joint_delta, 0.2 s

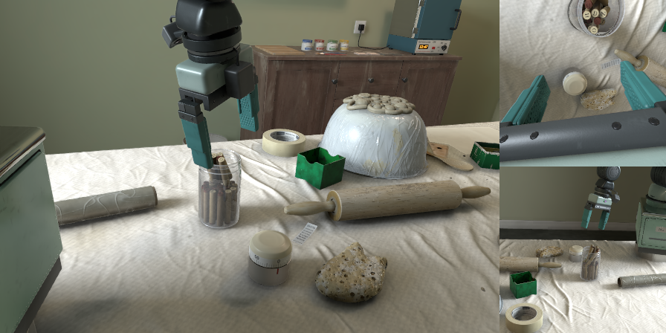R joints -34 25 5 134 7 7 73, 298 226 192, 16 20 -97, 63 73 25, 94. Camera 281 -269 384, 9 90 -43, 100 -8 6

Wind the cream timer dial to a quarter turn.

R532553486509399425384500
